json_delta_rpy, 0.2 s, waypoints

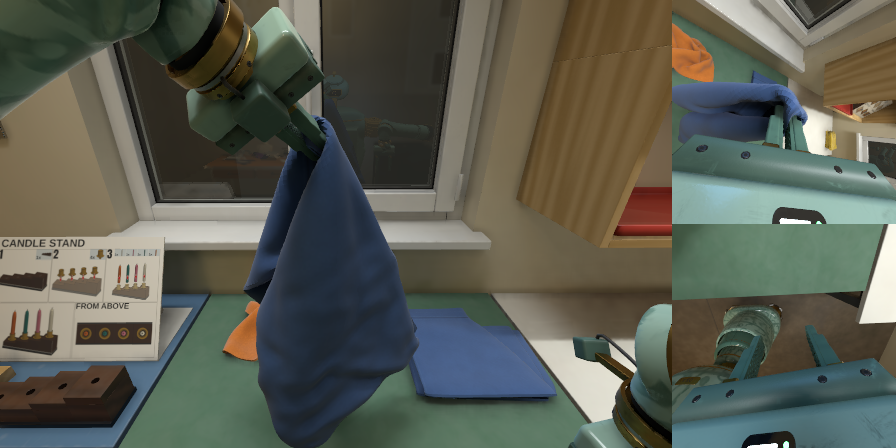R 328 -272 971, 0 0 -100, 19 -98 0, 59. L 516 23 1302, 62 -50 -60, -8 -80 59, 5. Base. Head 0 24. Camera 180 0 1355, 91 0 -41, 0 -100 0

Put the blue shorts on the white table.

{"right": {"position": {"x": -0.2, "y": 0.0, "z": 0.1}}, "left": {"position": {"x": -0.3, "y": 0.5, "z": -0.3}, "rotation": {"roll": -2.3, "pitch": 4.1, "yaw": 4.9}, "grip": 0.00}}
